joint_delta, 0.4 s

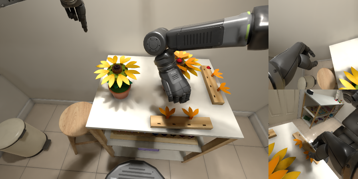R joints 113 16 -117 95 124 -104 -134, 383 -138 960, 12 -21 -97, -88 -47 -1, 16, tips 14 25 124, 15 69 126, 6 43 75, -10 40 66, -22 39 59. L joints 120 39 -108 80 78 -74 63, 622 264 1093, 0 0 -100, -94 -35 0, 8, tips 15 -31 125, 16 -63 125, 7 -44 74, -10 -41 66, -21 -39 59. Torso joints 275. Base. Head 5 49. Camera 97 8 1357, 61 5 -79, 8 -100 0

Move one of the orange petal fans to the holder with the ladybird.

R507536475620385516403501t500500500i499500500m500500500r500500500l500500500 L498500499500499502501499t500500500i500500500m500500500r500500499l500500500 T502 B500500500
